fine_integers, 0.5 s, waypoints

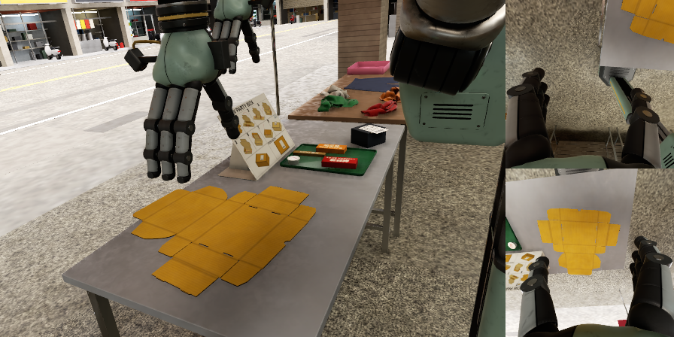R 478 84 523, 0 0 -100, 0 100 0, 126, tips 0 -75 145, 23 74 147, 0 74 147, -23 74 147. L 335 443 460, 0 0 -100, 0 -100 0, 126, tips 0 76 145, 23 -74 147, 0 -74 147, -23 -74 147. Base. Camera 50 806 614, 47 -79 -39, -88 -47 -9
47793,8371,52319,43,31406,-5,12610,0,-7528,14509,2303,7364,14673,0,7364,14673,-2303,7364,14673,33543,44254,46010,31393,-13,-23,12610,0,7571,14487,2303,-7406,14654,0,-7407,14654,-2303,-7407,14654,0,0,0

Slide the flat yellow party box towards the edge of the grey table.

46314,200,42206,2337,31216,1928,10014,0,-5955,14549,2303,5573,14706,0,5574,14706,-2303,5574,14706,33611,44180,46002,31404,-8,-15,12610,0,7571,14488,2303,-7407,14654,0,-7407,14654,-2303,-7407,14654,-2,-4,1
